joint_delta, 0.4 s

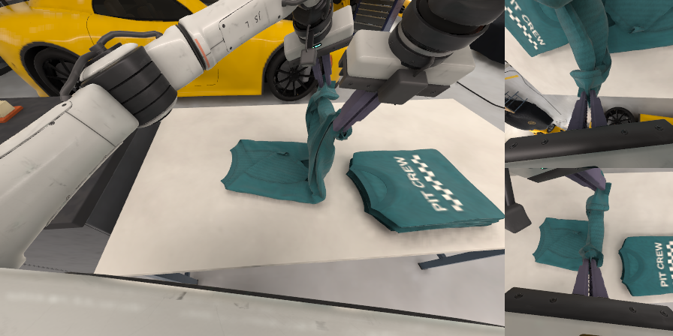R joints 121 43 -94 117 97 -87 75, 452 -149 287, 37 4 -93, -1 -100 -5, 3. L joints 94 -6 -68 50 -109 70 54, 654 -147 285, 46 -44 -77, 13 89 -43, 8. Torso joints 342. Base. Head 6 52. Camera 145 7 504, 62 6 -78, 10 -100 0

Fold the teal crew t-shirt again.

R501508500505499497506499 L502489500487502497493498 B500500501
